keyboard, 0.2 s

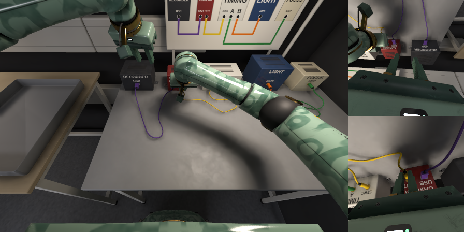R 42 409 489, 1 84 54, -100 2 0, 11. L -98 228 424, 10 90 41, -97 -1 25, 36. Base. Head 0 52. Camera 463, 0 79 61, 100 0 0

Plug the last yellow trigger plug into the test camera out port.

R> w5 x10
